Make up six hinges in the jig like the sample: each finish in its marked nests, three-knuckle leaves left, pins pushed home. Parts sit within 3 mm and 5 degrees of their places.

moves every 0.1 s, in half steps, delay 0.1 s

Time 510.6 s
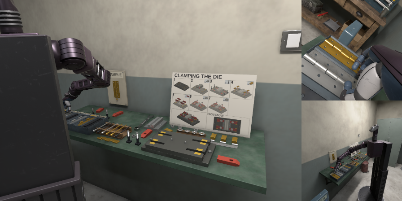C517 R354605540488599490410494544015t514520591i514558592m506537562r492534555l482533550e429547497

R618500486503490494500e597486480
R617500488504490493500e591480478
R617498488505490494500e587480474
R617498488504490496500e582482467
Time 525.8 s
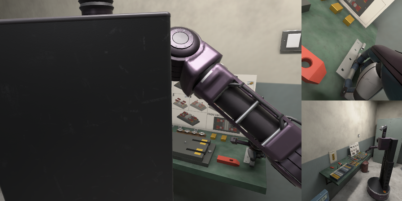C517 R588622408500600500548500588010t515523591i515554592m506538553r492535547l482535542e562559325

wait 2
Rt500508497i502492496r500501500
Rt500503499i501497499
Rt500499500i500501500r500499500
Rt500496501i499503500r500499500
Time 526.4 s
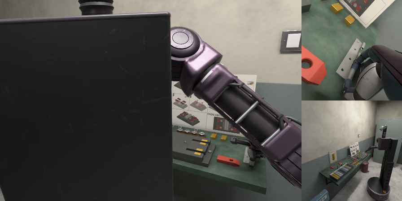C517 R588622409500600500548500588010t515523591i515555592m506538553r492536547l482535542e562559325

Rt499495501i499504500
Rt500497500
Rt500500499i500502500m500499502r500500501l500500501
Rt500501499m500499504l501498502
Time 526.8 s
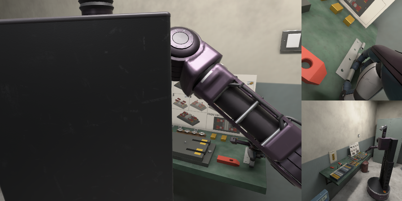C517 R588622409500600500548500588017t515518591i514558592m506538553r492535547l482535542e562559325

Rr500500502
R499496501l500499502
R499490501r500500502l500500501
R499484501m500500501l500500501
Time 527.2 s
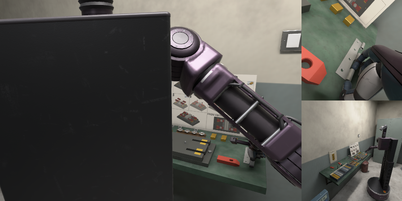C517 R588621409500600500548500588016t515519591i514559592m506537557r492535549l482534545e562559325

R499482501500496500500m500500503r499500503l500500501
R499480504500480500500m500500504l500500501
R502478507501462499500m500500504r500500503l500500501
R503480508501448499500l500500501
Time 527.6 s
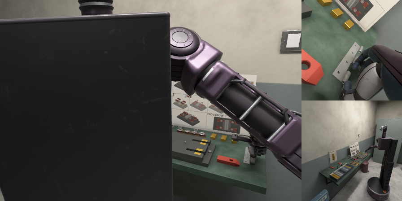C517 R588618409500600500541500591016t515519591i514559592m506537560r491535552l482534546e564556325

R503484511500440500500r500500502l500500501e568410532
R503486514500438500500l500500501e556426540
R506488517500438500500l500500501e534462540
R508488515501438499500r500499501l500500501e514500532
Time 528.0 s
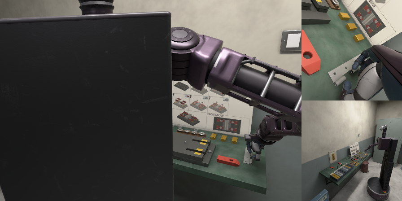C517 R589615411500600501504499600016t515519591i514559592m506537562r492535554l482533547e576540330

R506490517501438501500l500500501
R505490518501436501500l500500501
R504492520501436501500l500500501
R504494520501436501500l501499502
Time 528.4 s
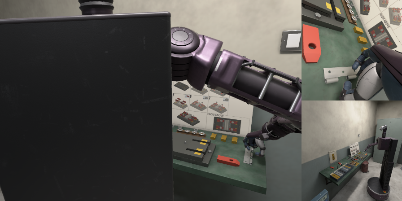C517 R591613414499600501464499593016t515519591i514559592m506537562r492534555l481533548e578542336

R505496518501436501500l501500501
R506498517501436501500l501500501e513502577
R506498517501438501500e512498582
R506496517500444500500e509496579
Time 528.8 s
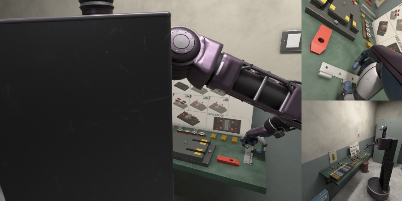C517 R592613417497600502429497570016t515519591i514559592m506537562r492534555l482533550e580544349

R506496517500452500500e503496573
R505496510501470499500e504496549
R502498504e501496523
R499500499499498499500
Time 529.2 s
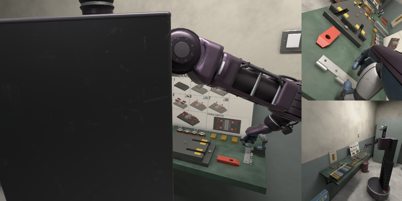C517 R594613420497600502412496548016t515519591i514559592m506537562r492534555l482533550e581543362

hold
hold
hold
R496506499t499502499i500498499
R494516497t500506498i501494498m500500499r500500499l500500499
